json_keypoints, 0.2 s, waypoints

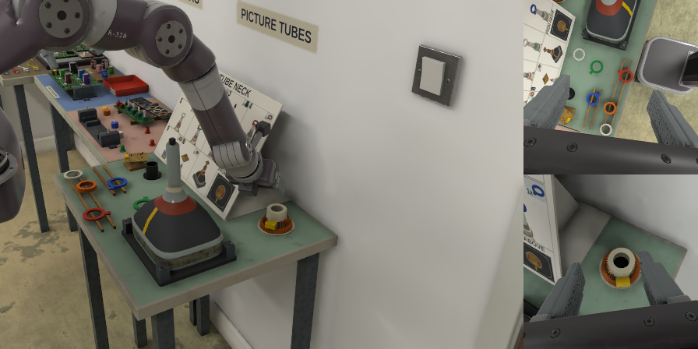R 632 -53 120, 61 37 -70, 59 -81 9, 67. L 341 248 377, 19 -39 -90, -98 -11 -16, 94. Base. Camera 33 -895 690, 51 73 -46, 83 -56 3
{"right": {"points": [558.6, -96.6, 203.5, 606.6, -17.5, 115.6, 657.5, -87.6, 123.4]}, "left": {"points": [318.5, 295.6, 485.0, 284.8, 242.3, 368.0, 396.8, 254.3, 385.9]}, "base": [0.0, 0.0, 0.000]}

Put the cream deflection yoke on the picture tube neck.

{"right": {"points": [575.3, -90.9, 181.8, 634.5, -13.9, 98.9, 674.5, -91.1, 101.4]}, "left": {"points": [318.7, 295.6, 484.8, 285.0, 242.3, 367.9, 397.0, 254.3, 385.8]}, "base": [0.0, 0.1, 0.000]}
